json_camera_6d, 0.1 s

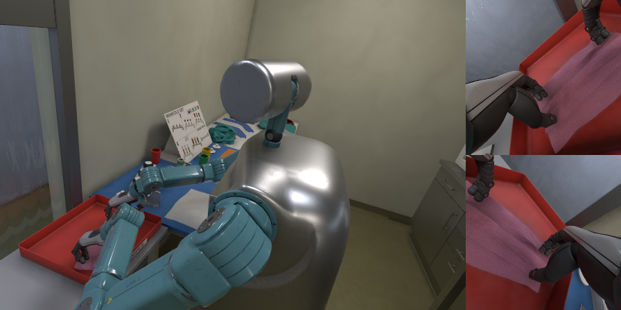R -416 244 995, -16 89 42, -98 -18 1, 45, tips 15 17 125, 21 76 127, 4 78 126. L -422 321 829, -18 89 41, 98 20 -1, 45, tips 15 -18 125, 21 -77 126, 4 -79 126. Base. Camera 724, 17 -89 -41
{"right": {"position": [-0.416, 0.244, 0.995], "rotation": [-0.082, 0.409, -0.909, -0.984, -0.180, 0.007], "gripper": 0.045, "thumb": [0.015, 0.017, 0.125], "index": [0.021, 0.076, 0.127], "middle": [0.004, 0.078, 0.126]}, "left": {"position": [-0.422, 0.321, 0.829], "rotation": [0.088, -0.405, 0.910, 0.980, 0.199, -0.006], "gripper": 0.045, "thumb": [0.015, -0.018, 0.125], "index": [0.021, -0.077, 0.126], "middle": [0.004, -0.079, 0.126]}, "base": [0.000, 0.000, 0.000]}

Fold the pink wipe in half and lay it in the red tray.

{"right": {"position": [-0.415, 0.247, 0.997], "rotation": [-0.083, 0.408, -0.909, -0.984, -0.177, 0.010], "gripper": 0.073, "thumb": [0.015, 0.005, 0.125], "index": [0.021, 0.095, 0.125], "middle": [0.004, 0.094, 0.125]}, "left": {"position": [-0.421, 0.325, 0.830], "rotation": [0.087, -0.404, 0.911, 0.981, 0.196, -0.007], "gripper": 0.079, "thumb": [0.016, 0.002, 0.124], "index": [0.021, -0.095, 0.124], "middle": [0.004, -0.094, 0.125]}, "base": [0.000, 0.000, 0.000]}
